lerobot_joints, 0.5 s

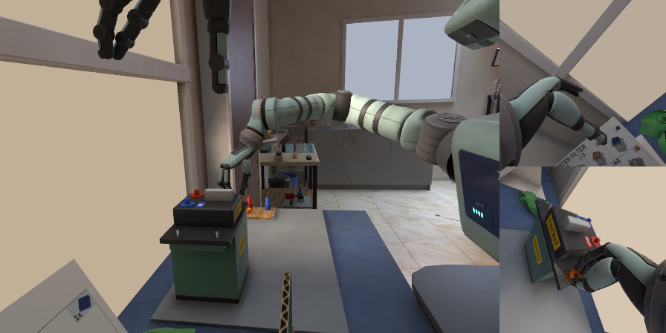R joints 103 75 -80 104 108 -61 37, 569 -183 198, 0 -1 -100, 82 57 -1, 14, tips 13 26 105, 20 53 105, 5 53 106. L joints 144 86 -94 108 -120 84 -149, 537 239 445, 34 0 -94, -94 0 -34, 81, tips 13 10 103, 18 -89 104, 3 -90 105. Torso joints 182. Base. Camera 426 501 413, 15 -96 -22, -99 -15 -4
{"right_j1.pos": 102.5, "right_j2.pos": 75.3, "right_j3.pos": -80.5, "right_j4.pos": 104.3, "right_j5.pos": 108.2, "right_j6.pos": -61.3, "right_j7.pos": 36.9, "right_grip.pos": 17, "right_thumb_x.pos": 12.7, "right_thumb_y.pos": 26.2, "right_thumb_z.pos": 104.7, "right_index_x.pos": 20.3, "right_index_y.pos": 52.6, "right_index_z.pos": 105.1, "right_middle_x.pos": 4.9, "right_middle_y.pos": 52.9, "right_middle_z.pos": 105.8, "left_j1.pos": 144.4, "left_j2.pos": 86.3, "left_j3.pos": -94.0, "left_j4.pos": 108.1, "left_j5.pos": -120.2, "left_j6.pos": 83.7, "left_j7.pos": -148.8, "left_grip.pos": 100, "left_thumb_x.pos": 12.7, "left_thumb_y.pos": 10.3, "left_thumb_z.pos": 103.3, "left_index_x.pos": 17.8, "left_index_y.pos": -89.0, "left_index_z.pos": 104.3, "left_middle_x.pos": 3.4, "left_middle_y.pos": -89.5, "left_middle_z.pos": 105.2, "t1.pos": 182.1, "forward.pos": 0.0, "left.pos": 0.0, "turn_left.pos": 0.0}

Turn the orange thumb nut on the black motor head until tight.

{"right_j1.pos": 113.6, "right_j2.pos": 68.3, "right_j3.pos": -92.3, "right_j4.pos": 109.4, "right_j5.pos": 95.0, "right_j6.pos": -83.3, "right_j7.pos": 105.3, "right_grip.pos": 18, "right_thumb_x.pos": 12.7, "right_thumb_y.pos": 26.1, "right_thumb_z.pos": 104.7, "right_index_x.pos": 20.2, "right_index_y.pos": 53.3, "right_index_z.pos": 105.0, "right_middle_x.pos": 5.9, "right_middle_y.pos": 53.0, "right_middle_z.pos": 105.6, "left_j1.pos": 144.3, "left_j2.pos": 86.1, "left_j3.pos": -94.1, "left_j4.pos": 107.9, "left_j5.pos": -120.2, "left_j6.pos": 83.6, "left_j7.pos": -148.9, "left_grip.pos": 100, "left_thumb_x.pos": 12.7, "left_thumb_y.pos": 10.3, "left_thumb_z.pos": 103.3, "left_index_x.pos": 17.8, "left_index_y.pos": -89.0, "left_index_z.pos": 104.3, "left_middle_x.pos": 3.4, "left_middle_y.pos": -89.5, "left_middle_z.pos": 105.2, "t1.pos": 181.9, "forward.pos": -0.1, "left.pos": -0.1, "turn_left.pos": 0.0}
